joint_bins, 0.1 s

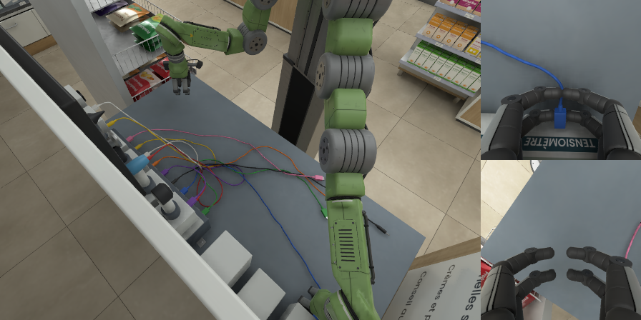R joints 9 -16 12 118 116 152 47, 348 -241 72, 0 0 -100, 50 86 0, 15, tips 19 -16 130, 18 16 130, -18 16 131, -18 -16 131. L joints 56 37 20 22 152 94 21, 384 654 14, 0 -1 -100, -26 97 -1, 0, tips 18 8 130, 18 -5 130, -18 -14 130, -18 14 130. Torso joints 835. Base. Camera 574 551 821, -28 -44 -85, -85 53 1

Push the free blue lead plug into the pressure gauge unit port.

128 128 128 128 128 128 128 31 128 128 128 128 128 128 128 128 128 128 128 128 128 128 128 128 128 128 128 0 128 128 128 128 128 128 128 128 128 128 128 128 128 128 128 128
